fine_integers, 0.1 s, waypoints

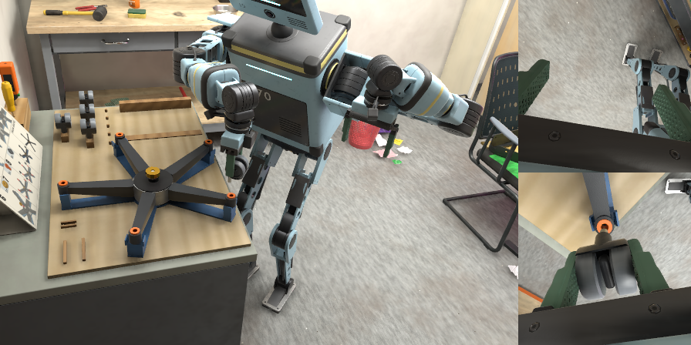R 514 120 193, 1 -2 -100, -96 -26 -1, 48. L 297 399 275, 0 0 -100, 0 -100 0, 110. Base. Camera 1402 679 930, -72 -39 -58, -53 84 9
51407,12035,19338,24934,-19026,294,4844,29730,39851,27509,-31414,-18,-5,11000,0,0,0

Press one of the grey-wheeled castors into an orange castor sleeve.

51518,12307,18308,24805,-19228,309,3847,29722,39765,27428,-31422,-22,-7,11000,-10,-4,-1
